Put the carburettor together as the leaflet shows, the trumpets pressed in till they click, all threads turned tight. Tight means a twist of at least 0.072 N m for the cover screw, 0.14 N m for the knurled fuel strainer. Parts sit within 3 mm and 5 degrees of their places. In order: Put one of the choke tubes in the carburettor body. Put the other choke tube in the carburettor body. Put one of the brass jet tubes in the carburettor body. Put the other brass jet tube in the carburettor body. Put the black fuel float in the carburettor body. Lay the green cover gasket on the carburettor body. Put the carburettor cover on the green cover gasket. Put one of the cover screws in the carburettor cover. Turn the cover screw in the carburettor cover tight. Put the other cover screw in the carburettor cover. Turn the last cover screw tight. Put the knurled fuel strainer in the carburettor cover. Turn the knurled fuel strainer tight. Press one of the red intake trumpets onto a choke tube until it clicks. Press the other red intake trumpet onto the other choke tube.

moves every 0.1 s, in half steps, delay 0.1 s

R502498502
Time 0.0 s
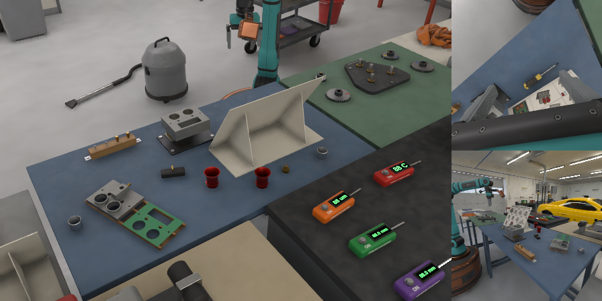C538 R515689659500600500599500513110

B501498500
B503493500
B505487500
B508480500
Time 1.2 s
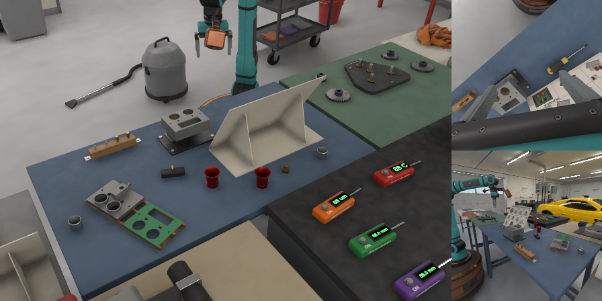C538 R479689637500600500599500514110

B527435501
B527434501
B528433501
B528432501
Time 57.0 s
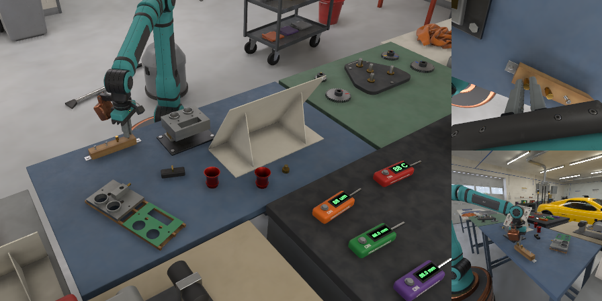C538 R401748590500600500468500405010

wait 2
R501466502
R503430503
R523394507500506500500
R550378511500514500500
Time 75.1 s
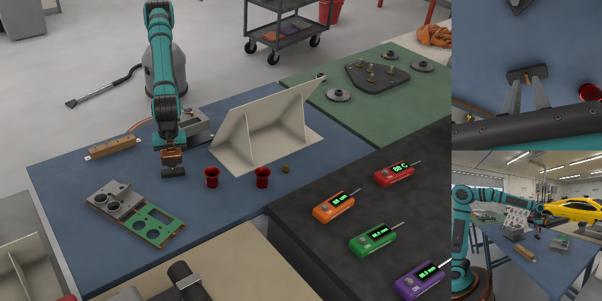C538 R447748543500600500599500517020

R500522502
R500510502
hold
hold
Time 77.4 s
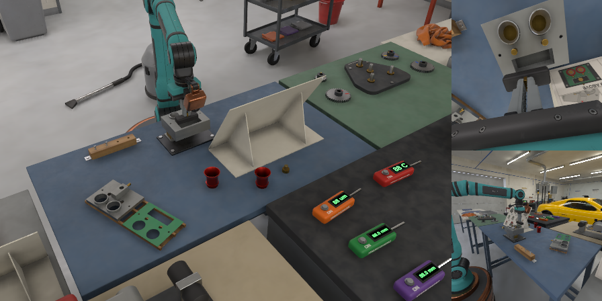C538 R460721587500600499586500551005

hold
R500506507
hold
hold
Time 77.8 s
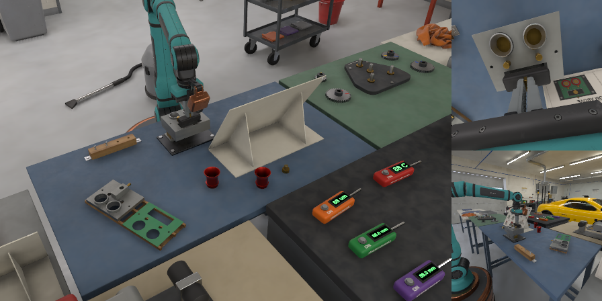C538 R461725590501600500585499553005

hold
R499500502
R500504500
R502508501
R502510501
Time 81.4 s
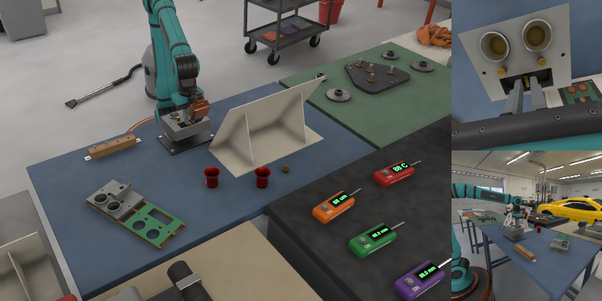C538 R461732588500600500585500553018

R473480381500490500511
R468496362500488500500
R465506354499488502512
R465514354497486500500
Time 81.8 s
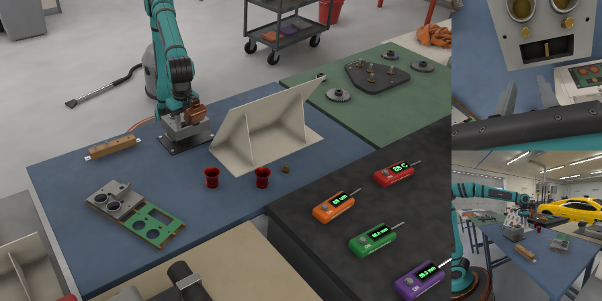C538 R456729568501600501582499558047

R466518352497486500512
R466520352498486499500
R466522353500486500512
R465526354499486502500
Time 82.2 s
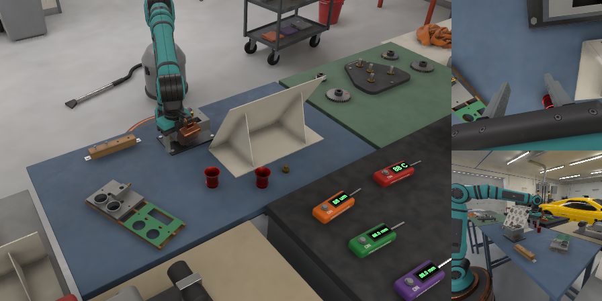C538 R451732543501600500577499564071

R465528354499486502511
R465530353499486501500
R467532354499486501508
R468534355497486500500
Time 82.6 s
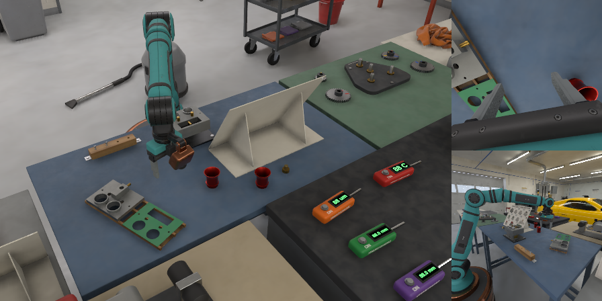C538 R445737518500600501571499570092

R467536356497486500500
R467538358499486499500
R468542361500488500500
R471546379498490501500
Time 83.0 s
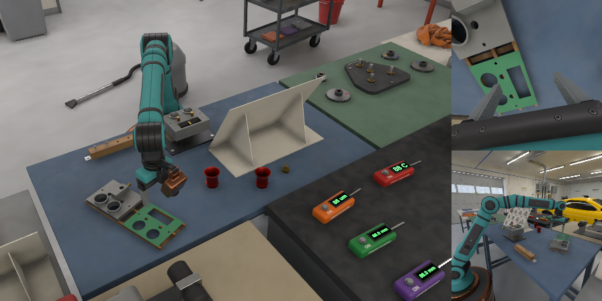C538 R439743493501600500565499576092

R477544404498492501500
R487530443
R494514474
hold
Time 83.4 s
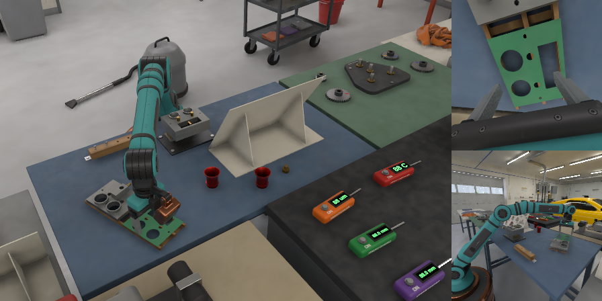C538 R436750478500600500562500579092

hold
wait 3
R501496502
R503496500
hold
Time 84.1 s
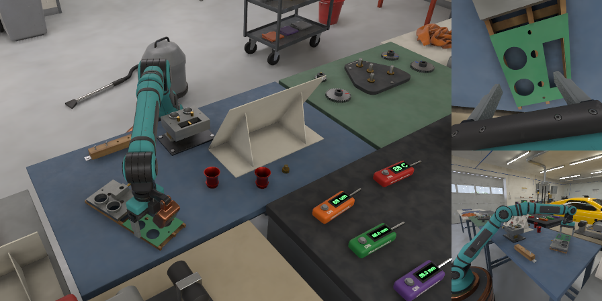C538 R436751477500600500562500579092

hold
hold
R502508503
R504518505500498500500
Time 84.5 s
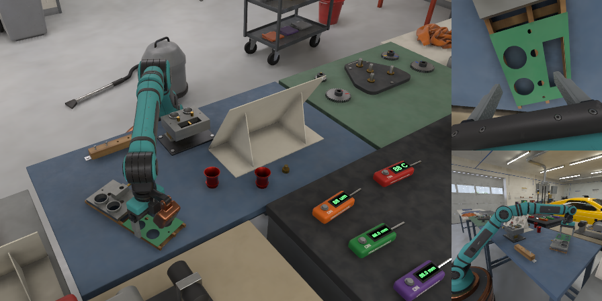C538 R436751477500600500562500579092

R505524503
R502520503
R501514502500498500500
hold
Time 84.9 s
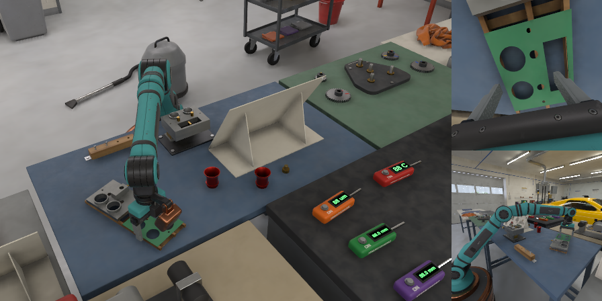C538 R436755477500600500561500579092

hold
hold
R501496502500500500497
R501496502500500500497
R501496502500500500497
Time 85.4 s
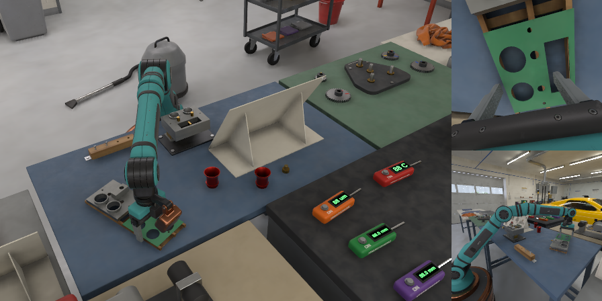C538 R436755477500600500561500580089

R500496503500500500497
R500498503500500500497
R500498503500500500497
R501498502498500501497
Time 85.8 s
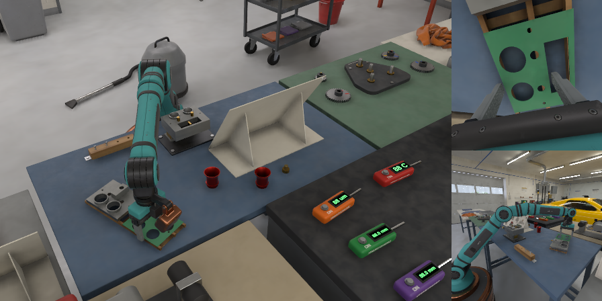C538 R436755477500600500561500580083

R501496502498500501497
R501496502500500500497
R501496502500500500497
R501498502500500500497
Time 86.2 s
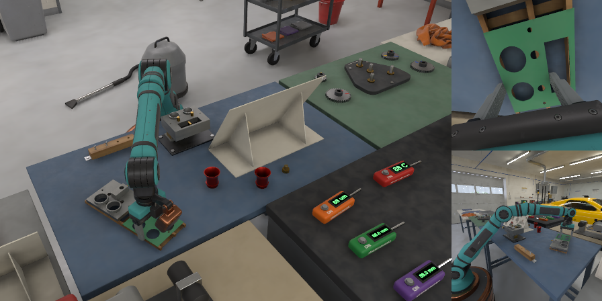C538 R436755477500600500561500580078

hold
R500498503500500500497
R500498503500500500497
R500498503500500500497
R501498502500500500497
R502498503500500500497
R502498503500500500497
R502498503500500500497
R502478509500502500500
R502446516500508500500
R504412542500520500497
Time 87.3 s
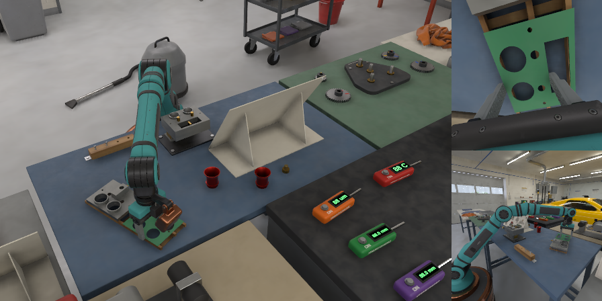C538 R437753478500600500561500579077

R508396575500536500497
R512402609500552500497
R515414631500562500497
R517430644500570500497
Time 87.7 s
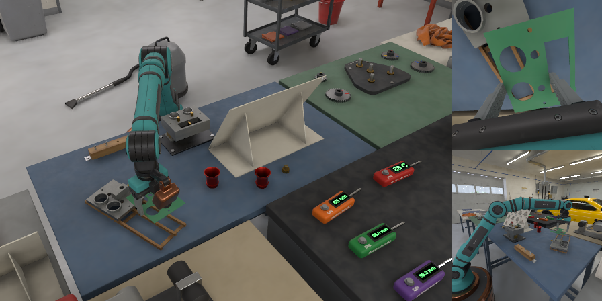C538 R438737493500600500580500560077

R518444649500572500497
R519454654500574500497
R518460656500572500497
R518466658500572500497
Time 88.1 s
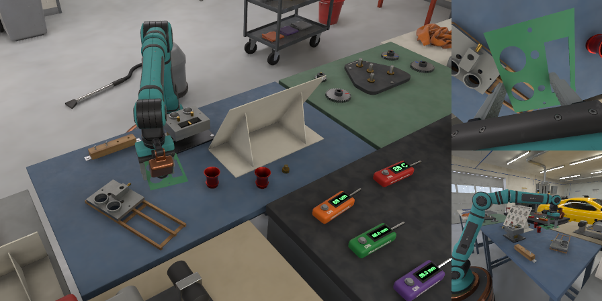C538 R441729518500600500598500522077

R518470658500572500497
R518476657500574500500
R519480658502574500497
R518484659502574500497
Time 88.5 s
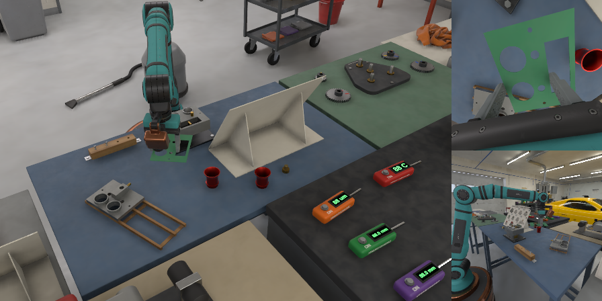C538 R444725545500600499598500479077

R520486659502572500497
R518490661500572500500
R519494661500572500500
R518500659500570500500
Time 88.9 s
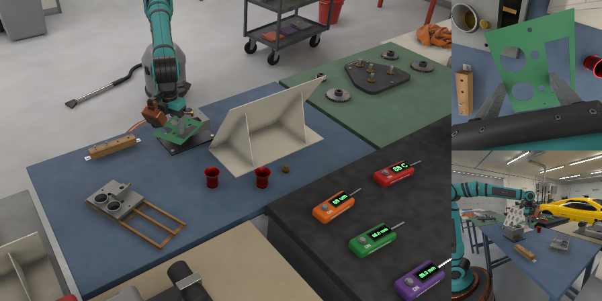C538 R448723571500600499580500440077

R519504658502566499500
R516512641501554499500
R512522610503536500500
R509524572502520501500
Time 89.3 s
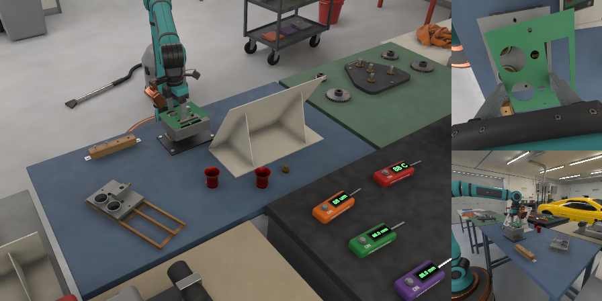C538 R450725595500600499556499417077

R504516537
R502506515500504500500
hold
hold
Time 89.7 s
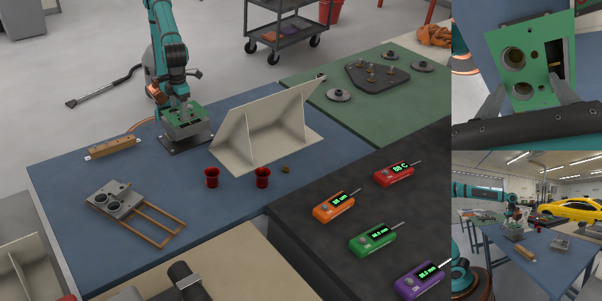C538 R451728600500600500552500415077

hold
R497500501
R497504501
R497508501
R497510501
R499510502
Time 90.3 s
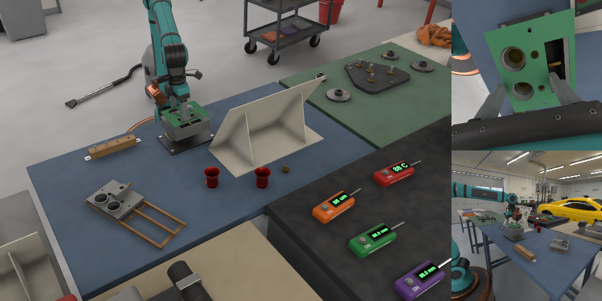C538 R451729600500600500552500415077

R499510502
R499510502
R499512502
R499512502
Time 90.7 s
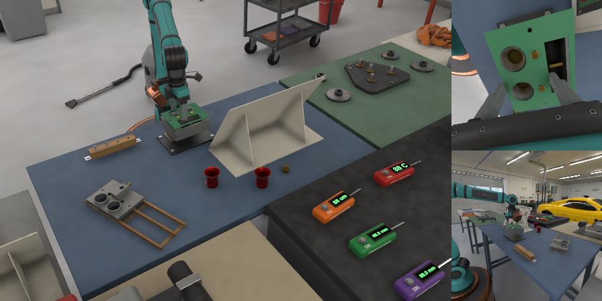C538 R451731600500600500552500415077

R501512503
R501508503
hold
hold
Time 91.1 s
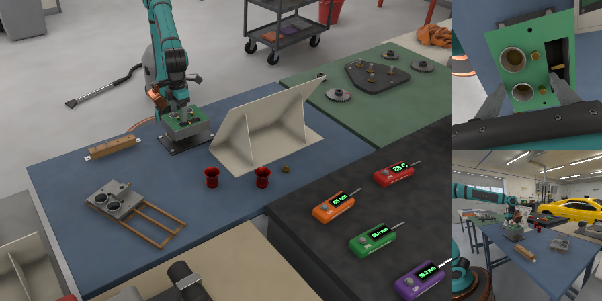C538 R451733600500600500552500415077

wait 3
R497498501
R497500501
hold
hold
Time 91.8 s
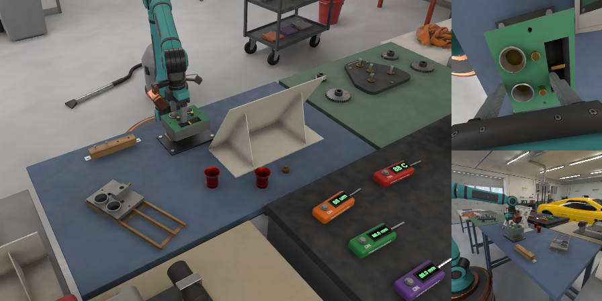C538 R450733600500600500552500415077

R499498502500500500497
R499498502500500500510
R499498502500500500509
hold
hold
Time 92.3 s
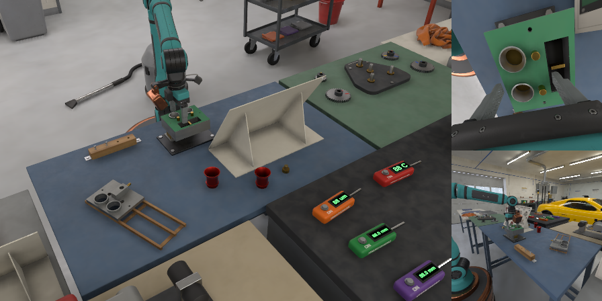C538 R450733600500600500552500415086

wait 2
R493480489500498500500
R483464471500496500497
R466460434500492500500
R449470404500488500497
R438484379500484500500
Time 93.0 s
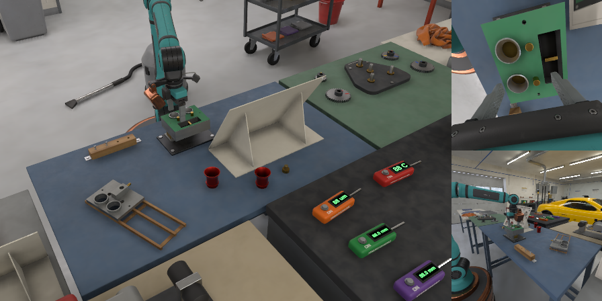C538 R447728593500600500555500416080

R431494369500484500497
R428504366500482500500
R426510365499482502497
R427514363499482502500
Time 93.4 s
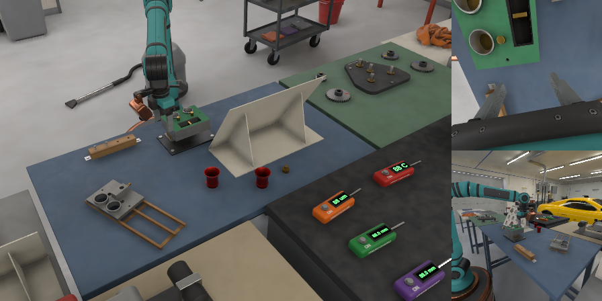C538 R436728571501600501563500422074

R428516365499482502497
R429520366499482502500
R428524365499482501497
R429526366499482501500
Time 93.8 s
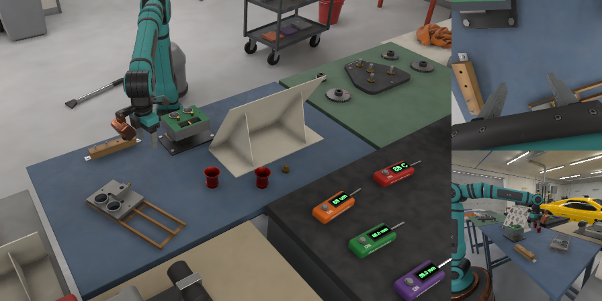C538 R424731548500600501571500429068

R430528365499482501497
R431532365497482500500
R432536371499482498497
R441542388500486500500
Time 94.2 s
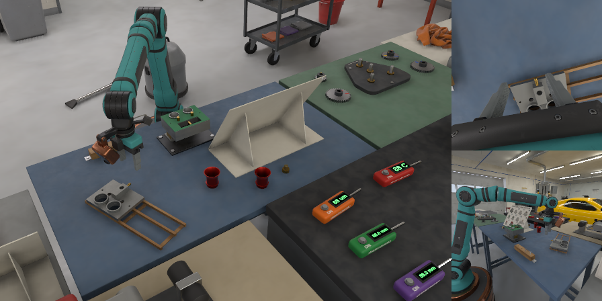C538 R412736525500600500578500437062

R454542412498490501497
R472530446498494501500
R487512475498496501497
hold
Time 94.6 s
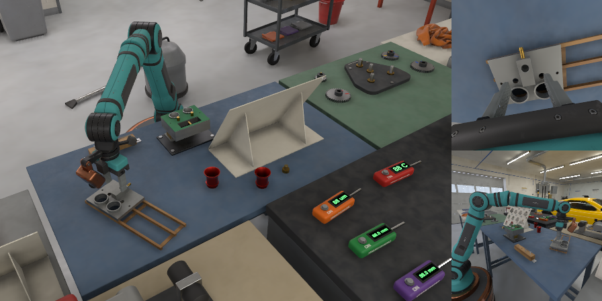C538 R404742511500600501581500442056

R503498500498500501497
hold
R503498500500500500497
R501496502
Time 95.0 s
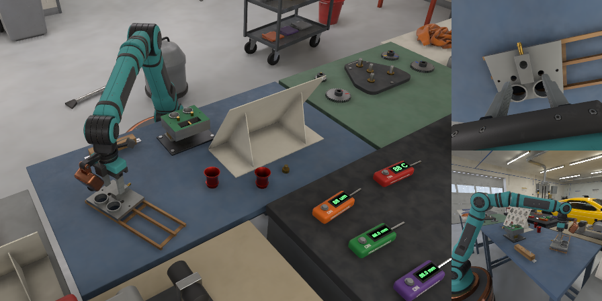C538 R404743510500600500582500442050

R501496502500500500497
hold
R502500503500500500495
R501516502500502500500
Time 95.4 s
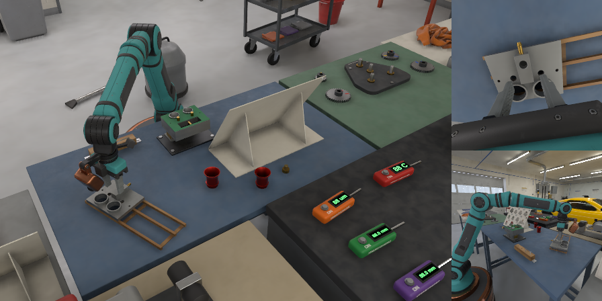C538 R404743510500600500582500442042

R501532502497506500500
R501540502
R501536504
R502522503500500500500
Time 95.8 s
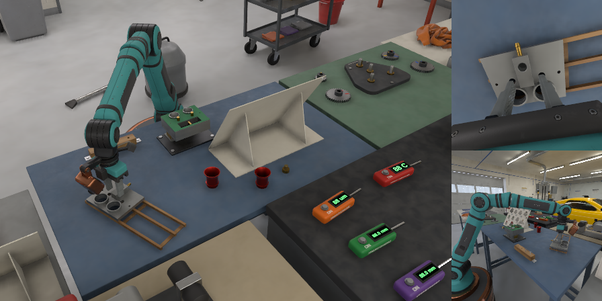C538 R404748510500600500580500440042

hold
R501502502
R501498502500500500460
R501498502500500500460
